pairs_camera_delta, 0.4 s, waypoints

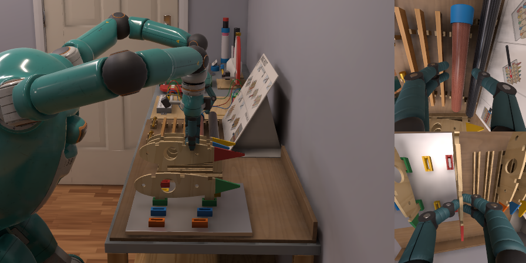R -14 33 1566, -2 91 41, 2 -41 91, 0, tips 0 -8 145, 12 9 146, -12 9 146. L 5 -76 2076, 2 96 29, 100 -2 0, 42, tips 0 30 146, 12 -29 147, -12 -29 147. Base. Camera 628, 1 -96 -29

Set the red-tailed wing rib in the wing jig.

R: position x=+0 y=+16 z=-7 rotation rx=-0.7 ry=-0.1 rz=+0.3 thumb thumb_x=+0 thumb_y=+28 thumb_z=-19 index index_x=+0 index_y=-23 index_z=-12 middle middle_x=+0 middle_y=-23 middle_z=-12 | L: position x=+0 y=+0 z=+0 grip=+1 thumb thumb_x=+0 thumb_y=+0 thumb_z=+0 index index_x=+0 index_y=+0 index_z=+0 middle middle_x=+0 middle_y=+0 middle_z=+0 | base forward=+0 left=+0 turn_left=+0.0
